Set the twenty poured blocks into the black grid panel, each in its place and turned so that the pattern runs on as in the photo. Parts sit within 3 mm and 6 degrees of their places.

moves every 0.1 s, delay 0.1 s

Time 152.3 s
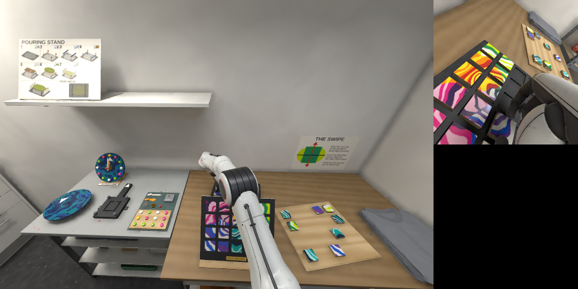C530 R515690416493600499597507477023t524536655i524597657m509564589r485560580l469559573e516580331

R504499501
R504500501
R502502500
R501501499500500499500t500505498i501495498
Rt501500500i500500501
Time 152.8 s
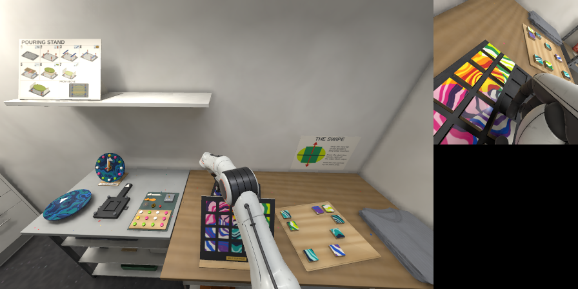C530 R516691417493600498597507477023t524536655i524597657m509564589r485560580l469559573e517581331

Rt500499500i500501500
Rt500498500i500502500
Rt499497500i499503500
Rt499497500i499503500m500499505r500499502l501498503
Rm500499508r501496505l501497504
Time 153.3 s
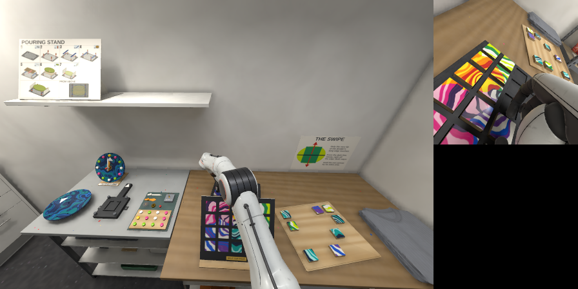C530 R516691417494600498597506477026t524534655i524599657m509564589r485560580l469559573e517581331

Rm500500508r500498508l501498507
Rm500500508
Rm500499507r500500503l500500503
R501497499m500499506r500500503l500500502
R501492499r500500503l501500502
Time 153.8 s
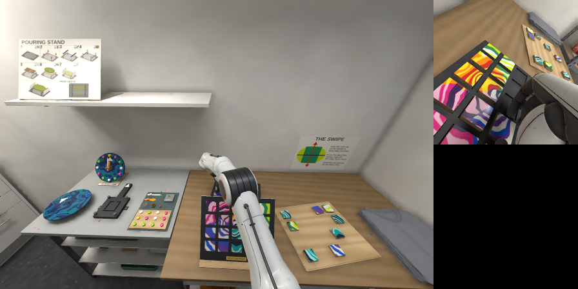C530 R516691417494600498597506477028t523532655i523600657m509562603r486558589l469556580e517581331

R504486499500498500500r500500503l501500502
R510482499500494500500r500500503l501500502
R520481499500488500500l500500502
R531483498500482500500l500499502
R540484498501476499500
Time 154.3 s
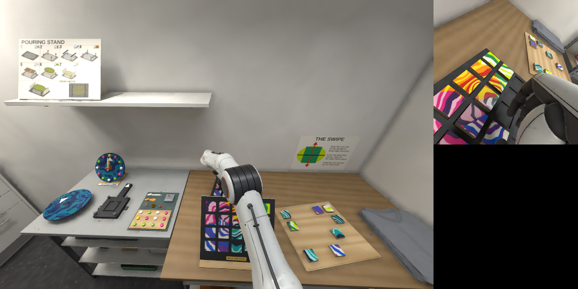C530 R522683417494600497599506491028t523532655i523600657m509562605r486558593l469556584e521571326

R546485498501472499500
R548485498501469499500l501500500
R548485498501469498500
R548483499502469498500
R549483499502468499500
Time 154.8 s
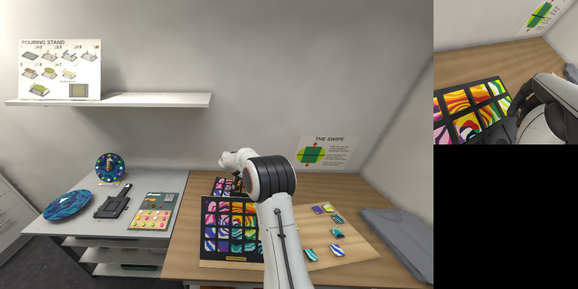C530 R547676416497600495589505545028t523532655i523600657m509562605r486558594l470555585e535554311

R547484499502470499500
R545486499502472499500
R540489499502475500500
R534492498502480500500
R527494498502485500500
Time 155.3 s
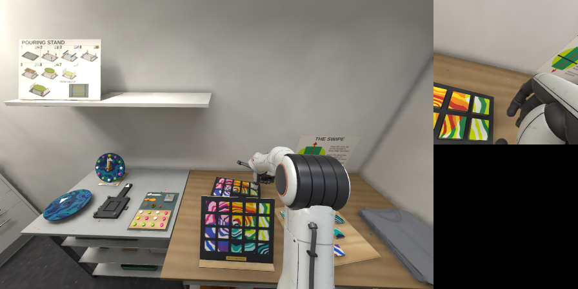C530 R570669416499600496554504584028t523532655i523601657m509562605r486558594l470555585e547548302

R523496497502487500500
R523497496501487500500
R521498494501489500500
R519499494501490500500
R517500492501490500500
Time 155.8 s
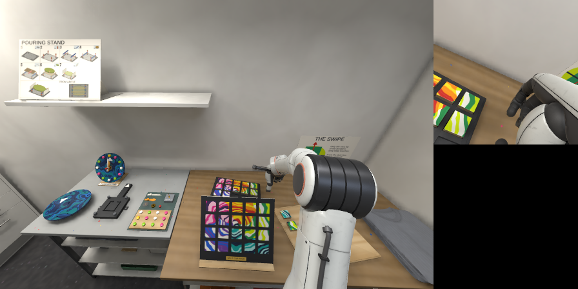C530 R581668415500600497534503594028t523532655i523601657m509562605r486558594l470555585e552547300

R517501491501490500500
R517503489501490500500
R517505487501490500500
R516507483501490500500
R515509478500490500500
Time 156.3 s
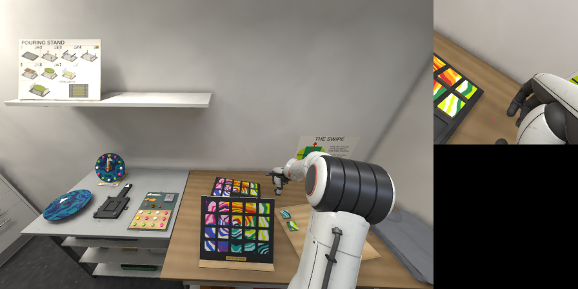C530 R590670410501600499515501599028t523532655i523601657m509562605r486558594l470555585e557548298

R515511475500489500500
R514518470501489500500
R512525464501490501500
R509528463500492501500
R507528465500493500500
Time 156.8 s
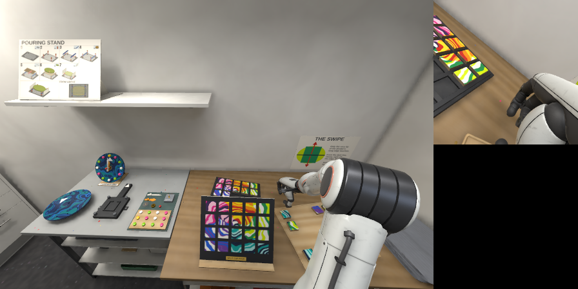C530 R599680394500600501494499600028t523532655i523601657m509562605r486558594l470555585e565548295

R505524472500494500500
R503517481500496500500
R501510491
R500504496
hold
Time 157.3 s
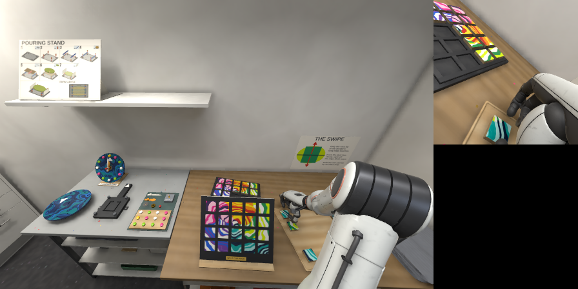C530 R600690384500600501487499599028t523532655i523601657m509562605r486558594l470555585e569550295

hold
R499503500
R498508501
R499509500
R499506499
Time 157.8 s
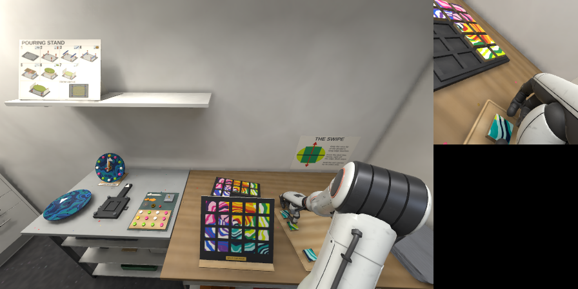C530 R600692384500600501487499599028t523532655i523601657m509562605r486558594l470555585e569550297

R500502499500500500500
R500501499t500505500i500498500
Rt501507500i501496500
Ri501495500
Rt501504500i501494500
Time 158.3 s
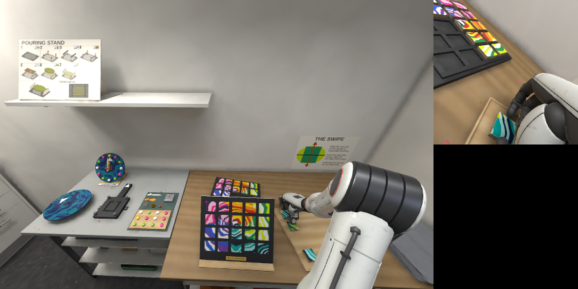C530 R600694384500600500487500599022t524536655i524598657m509562605r486558594l470555585e570551298

Rt500501498i500497498m500500499l500500499
Rt500505497i501494497m500500496r500500496l500501497
R499499499t500509496i501492496m500499495l501501496
R499495499m500500495r500500496l501501496
R499489500i501491497m500500495r500500496l501501496
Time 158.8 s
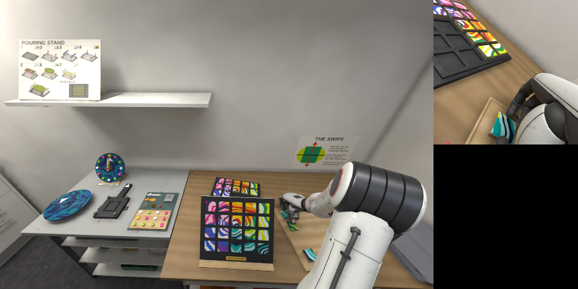C530 R600693384500600500487500599022t524536655i524597656m509562600r486558589l470556581e570551297

R499481506500501500500t501510497m500500496r500500496
R499476512500503500500m500500496r500501496l500501497
R497471521499506500500m500500496r500501496l500501497
R495467528499509500500m500500496r500501496l500501497
R492470529500510499500m500501496r499501496l500501497
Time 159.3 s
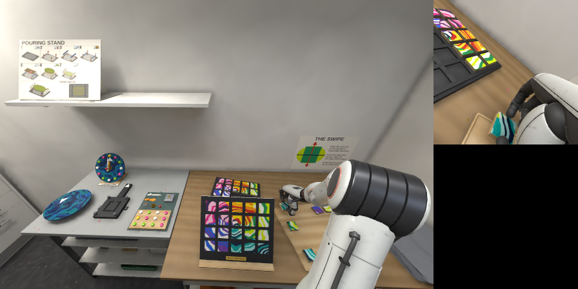C530 R599682391500600500493500600022t524536655i524597657m509562593r486558583l470558576e565548295

R491473528500510499500
R490476526500511500500m500502498r499502498l500501498
R489482521500511500500
R487488515500511500500
R487491513500511500500
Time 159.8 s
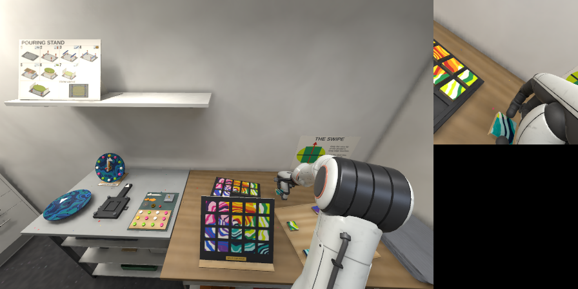C530 R594670404500600498513502599023t524536655i524597657m509564590r485560580l469559572e559546295

R486493512500510500500
R486495509500510500500
R485497507500511500500
R485497505500511500500
R484499504500511500500
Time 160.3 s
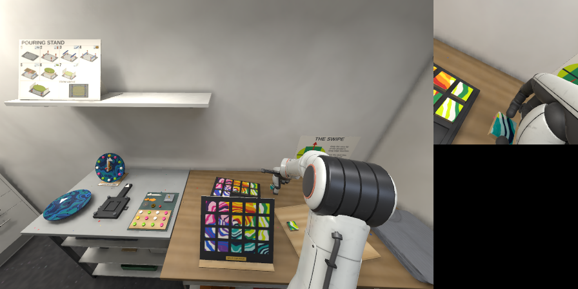C530 R586668410500600497535503594023t524536655i524597657m509564589r485560580l469559572e553546296

R483500503499512500500
R482501503499512500500
R482501503500513500500
R477504501499516500500
R473506500499519500500
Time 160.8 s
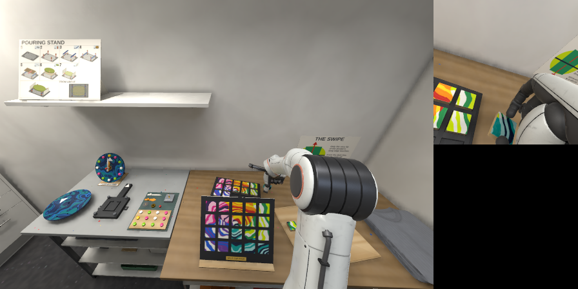C530 R577668412499600497555503584023t524536655i524597657m509564589r485560580l469559572e549546298

R469507501499522500500
R464509500499526500500
R458513500499530500500
R456515500498533501500
R455515500498534501500
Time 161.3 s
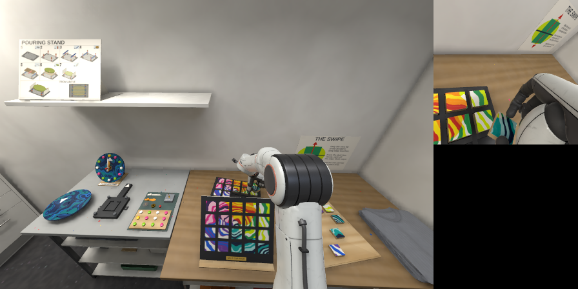C530 R556674413496600497591504542023t524536655i524597657m509564589r485560580l469559572e537553309

R456514500498533501500
R455515500498532502500
R460517500498528503500
R467518500498523502500
R477516500499517502500
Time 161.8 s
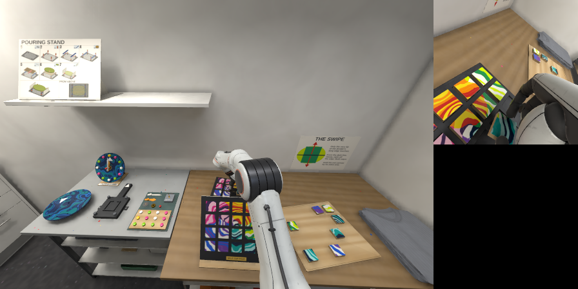C530 R536682413494600499600505492023t524536655i524597657m509564589r485560580l469559572e527565322

R485512500499511502500
R494506499
hold
hold
R501499499500500501500
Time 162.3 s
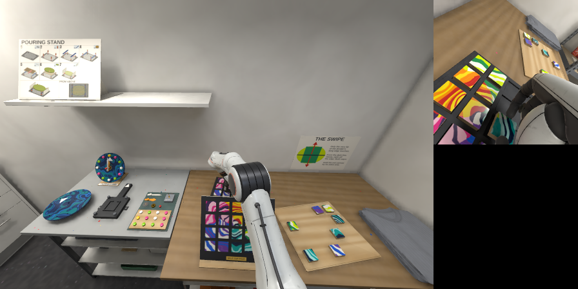C530 R530686413493600499597506478023t524536655i524597657m509564589r485560580l469559572e523573327

hold
R501504499
R501508499499499499500
R501508499
R500505499
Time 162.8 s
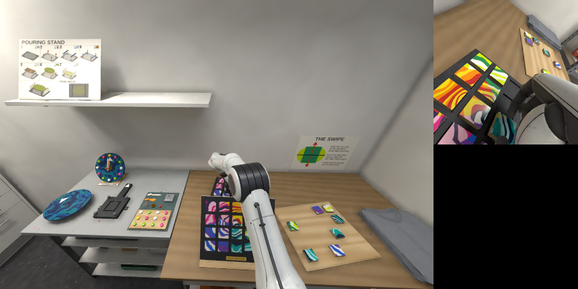C530 R530689413494600497598506479023t524536655i524597657m509564589r485560580l469559572e523574328

R501503499
hold
R503500500
R504500501
R504501501
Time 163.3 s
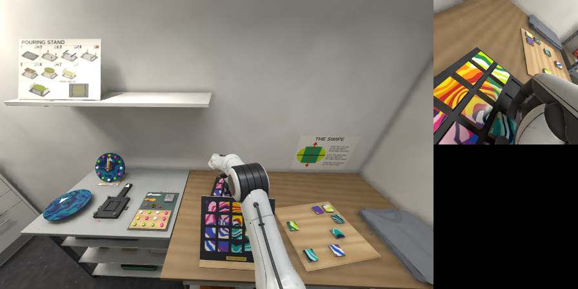C530 R531690414494600498598506479023t524536655i524597657m509564589r485560580l469559572e523575329

R502501500t500507498i501493498
R501501499t500503499i500498499
Rt500499500i500501500
Rt500498500i500502500
Rt500497500i500503500
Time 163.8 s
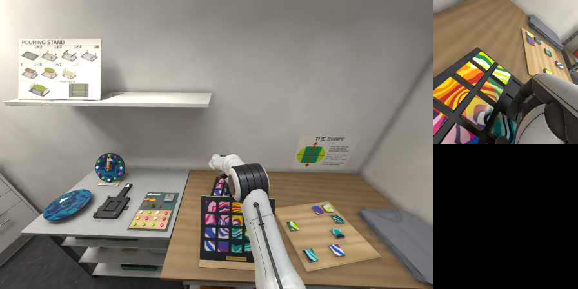C530 R531691414494600498598506479023t524536655i524597656m509564589r485560580l469559572e523575329

Rt500497500i500503500
Rm500498507r500499502l501498505
Rm500499508r500497509l500498504
R500498499m500500509r500499507l501497508
R500494499m500500508r500499504l501499505
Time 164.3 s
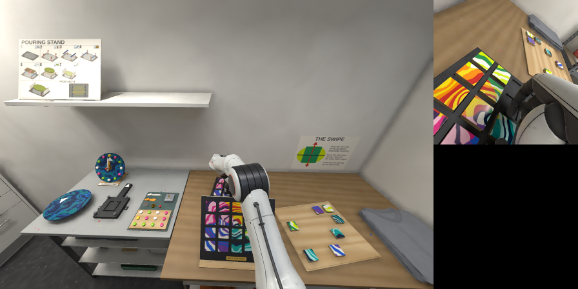C530 R531691414494600498598506479028t524532655i524601657m509563598r486558587l469557578e523575329

R502489499500499500500m500499507r500500503l500500504
R507483497500496500500r500500503l501500502
R513479494500491500500r500500503l501499503
R523478489501483500500r500500503l501500502
R533478486501477499500l500500502
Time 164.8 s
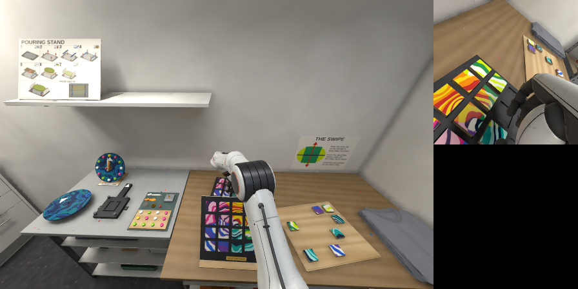C530 R537682411494600497600506494028t524532655i524601657m509562605r486558592l470556584e527565322

R540477484501472499500m500500501r500499502
R545476484501468499500
R547474483501466499500
R547473484501466498500
R545474485502467498500
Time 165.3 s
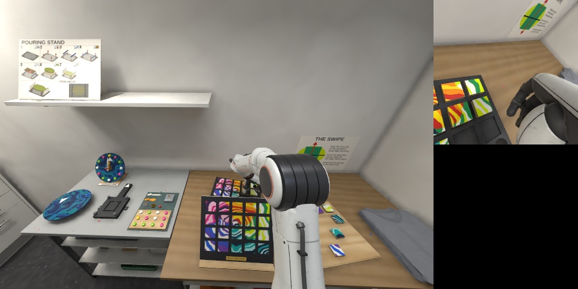C530 R560670404497600495586505551028t524532655i524601657m509562606r486557594l469556585e539546299

R543476485502469499500
R535481486501475499500
R528487488501482499500
R522492490501486500500
R521492490501486500500
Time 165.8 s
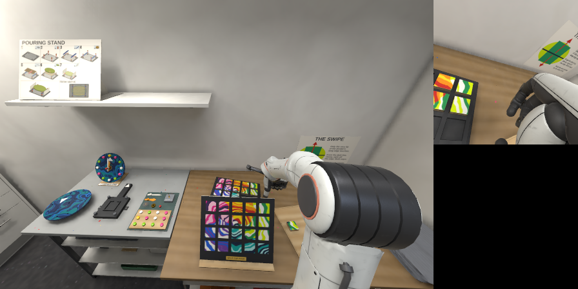C530 R578662397500600496555503583028t524532655i524601657m509562606r486557594l469556585e546540284

R519493490501487500500
R517496490501489500500
R516498490501490500500
R515499489501490500500
R514500488500490500500
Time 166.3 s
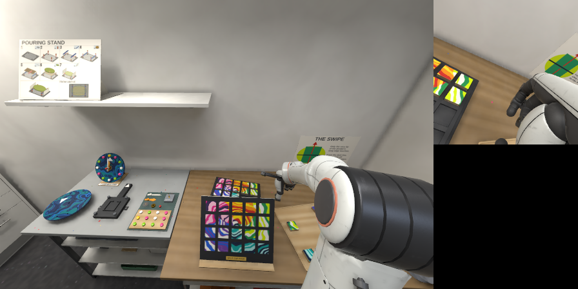C530 R587660392500600498535502594028t524532655i524601657m509562606r486557594l469556585e549539279

R513502488500491500500
R513503488500491500500
R514506487500490500500
R514509485501490500500
R513510483501490500500
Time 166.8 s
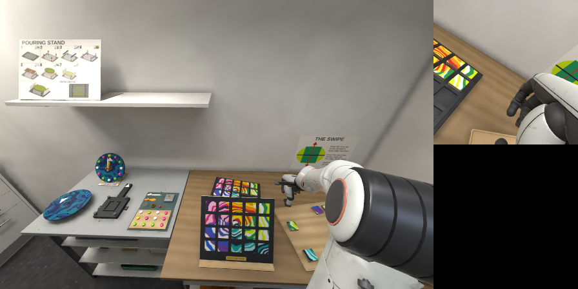C530 R594663385501600498518501598028t524532655i524601657m509562606r486557594l469556585e552539279

R513512482501490500500
R513520480500490500500
R513529476500489500500
R511535475500489501500
R510539475501491501500
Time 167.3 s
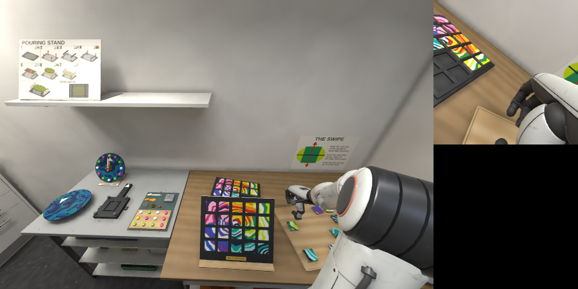C530 R600673375500600500500500600028t524532655i524601657m509562606r486557594l469556585e557541280

R508538477501493500500
R504530482500495499500
R502521489500497499500
R500510495
hold
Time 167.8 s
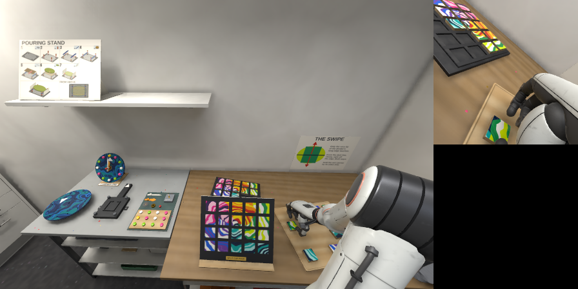C530 R603690367500600501490499599028t524532655i524601657m509562606r486557594l469556585e567545286

hold
R500504500499499500500
R500508500499498500500
R499509500500498500500
R499506499
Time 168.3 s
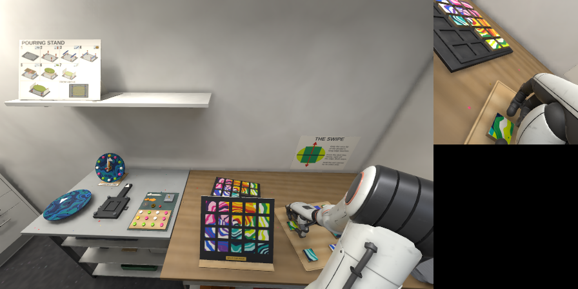C530 R603693367500600500488500599028t524532655i524601657m509562606r486557594l469556585e569547289

R500503499
R500501499t500505500i500497500
Rt500507500i500495500
Ri500495500
Rt500499500i500499500
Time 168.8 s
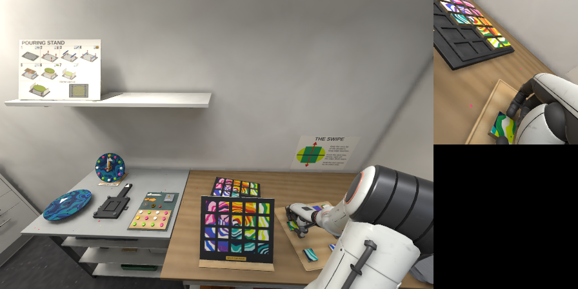C530 R603694367500600500488500599022t524537655i524597657m509562606r486557594l469556585e570547289

Rt500502498i501497498m500500498r500500499l501500499
Rt500503498i501496498m500500495r500500496l501501496
R500499500r500500496
R500495500t500505499i500496499m500500495r500500496l500500496
R499490500i501495499m500500496r500501496l500500497
R494485504500496500500t501506498m500500496l500501497
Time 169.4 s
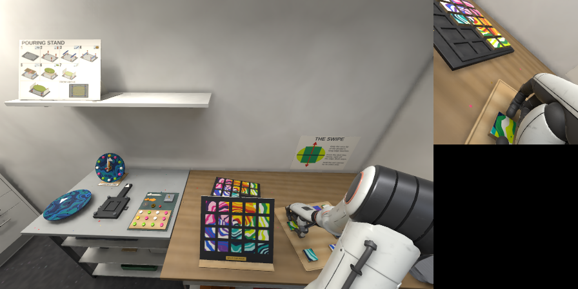C530 R603693367500600500488500599022t524536655i524597656m509562600r486557589l470557580e569547289

R487484509500492500500t501507498i501493498m500500496r500501497l501501497
R478484518501486500500t501508498m500501496r500501497l500501497
R471486525501480500500
R463486531501475500500t501509497i501491497m500501497r500501497l500501498
R459488534502472501500
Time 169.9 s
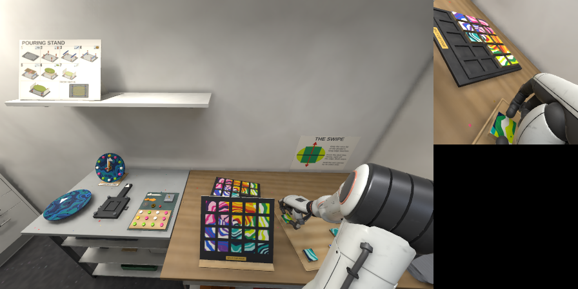C530 R592685376501600501463499593022t524537655i524597657m509563593r486558584l469558575e565546291

R457493535502471502500t501510496i502490496m500501497r500501497l501501498
R457498536502471502500
R457500536502472502500r499502498l500500498
R456499535502472503500
R455500533502474503500
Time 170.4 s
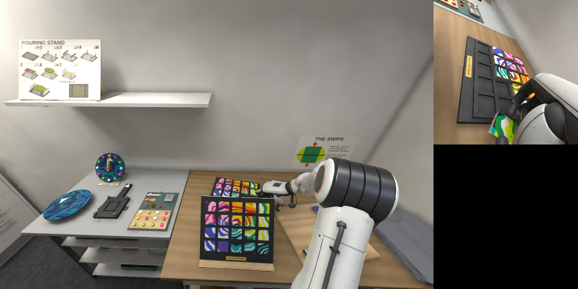C530 R569682395498600503420497560023t524537655i524597657m509564590r486560580l469559573e564555307

R454501532502476503500
R458505526501480502500
R465508521501484502500
R476509515501489502500
R485507509501493502500
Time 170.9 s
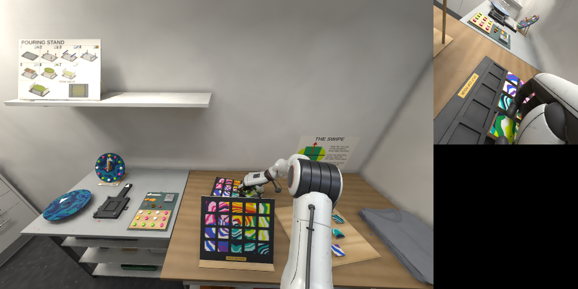C530 R549684408495600503404494528023t524537655i524597657m509564590r485561580l469559572e560565320

R493503504
hold
R500499499
hold
hold
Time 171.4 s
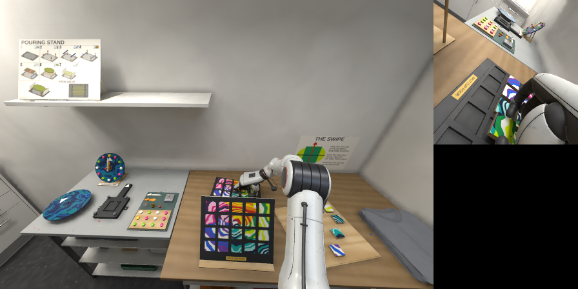C530 R545686411493600503403492521023t524537655i524597657m509564590r485561580l469559572e559569324

hold
R500504499501500501500
R500508499501500502500
R500508499
R500505500
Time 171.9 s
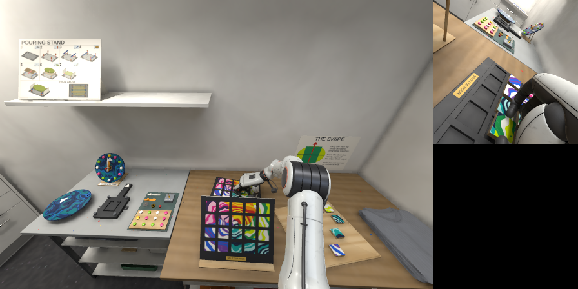C530 R544689411491600504403490521023t524537655i524597657m509564590r485561580l469559572e560570325

R500503499501500500500
hold
R502500497
R503500496
R502501497
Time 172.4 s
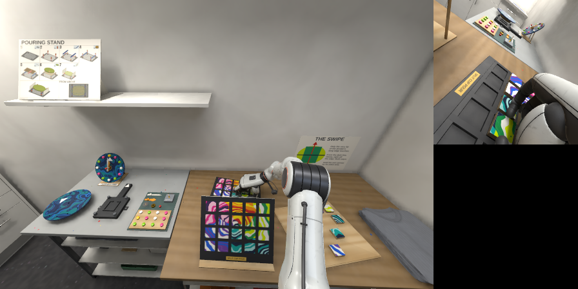C530 R545690411491599504403490521023t524537655i524597657m509564590r485561580l469559572e560570325

R501502498t501507498i501492497m500500499
Rt500502499i500497499m500500499
Rt500499500i500501500m500500501
Rt500498500m500500501
Rt500497500i500502500
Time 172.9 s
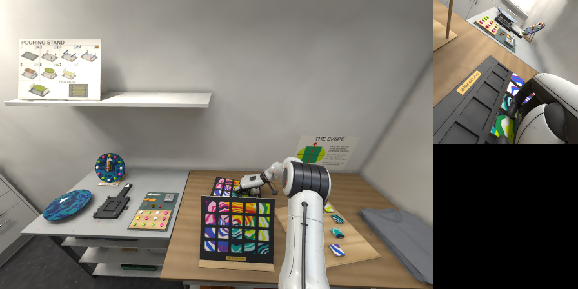C530 R545691410491599504403490521023t524537655i524598657m509564590r485561580l469559572e561571325

Rt500496500i500502500
hold
Rt500499500m500498506r500498505l500499502
Rm500499508l501497508
Rm500500509r501496506l501498505
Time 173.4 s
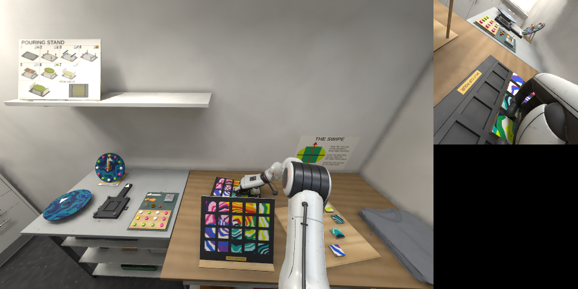C530 R545691410491599504403490521027t524533655i524600657m509562596r486559584l469557576e561571325

R499498500i499500499m500500508r500499507l501499503
R500494500m500499506r500499506l501498504
R501489499m500499504r500501505
R507485498500502500500r500500503l501499503
R514485497500504500500r500500502l501500502
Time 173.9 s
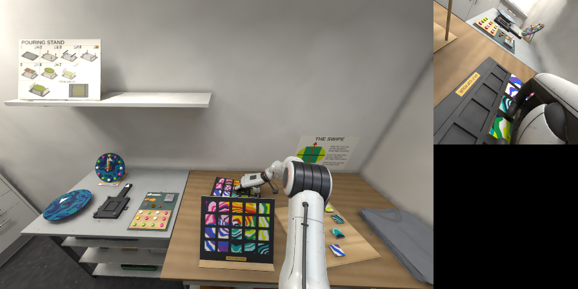C530 R546688410491599504403490522027t524533655i523600656m509562605r486557592l470554582e560570324

R525488495500507499500l500501502
R535492494499510499500
R544495494499513499500l500501501
R549498492499515499500
R551499491499515499500
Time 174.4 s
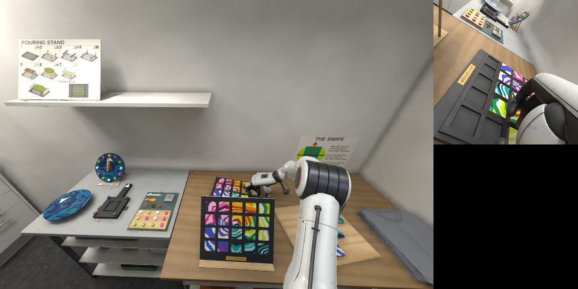C530 R567684408493600505410492542027t524533655i523600656m509562605r486557594l470555584e568565317

R550499492500514499500
R550500492500515498500
R551499492499515498500
R550499492499515499500
R550499492499515499500
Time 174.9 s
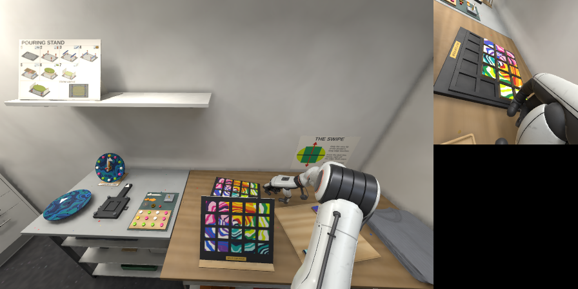C530 R592684404495600505423493564027t524533655i523600656m509562605r486557594l470555584e575565313

R550499492499515498500
R550498493499515498500
R550499492499515498500
R550499492499515498500
R550500492499515498500
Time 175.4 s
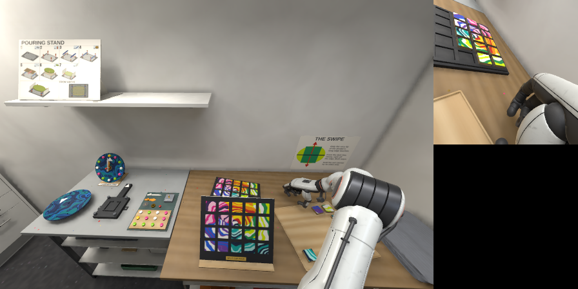C530 R622684400498600503447496585027t524533655i523600656m509562605r486557594l470555584e586567308

R551499493499515498500
R550499492500515499500
R550499492500515499500
R550502492499515498500
R548505493499514498500
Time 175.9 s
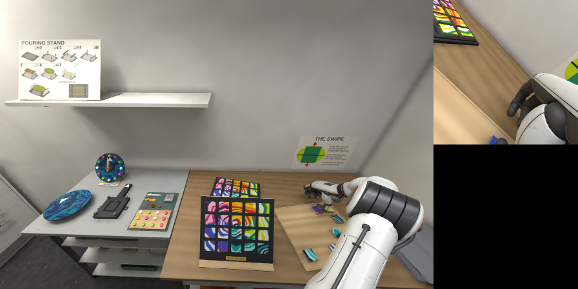C530 R650685396499600501474498596027t524533655i523600656m509562605r486557594l470555584e595574305

R543509493499513499500
R535510495500511499500
R524508496500508498500
R515505498500505498500
R506503499
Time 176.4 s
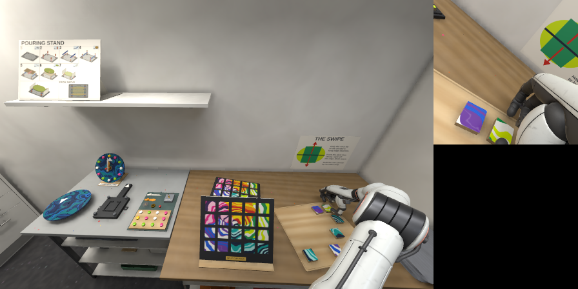C530 R667689394499600500491500600027t524533655i523600656m509562605r486557594l470555584e601581305

hold
hold
R499498500
R499499499
R499503499
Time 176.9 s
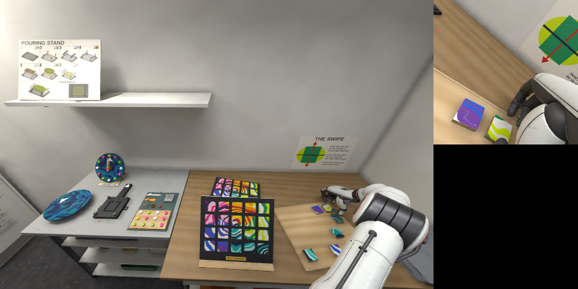C530 R668690394500600500492500600027t524533655i523600656m509562605r486557594l470555584e602582305

R499507500500501500500
R499508500
R499506500
R499503499
Rt500505500i500497500
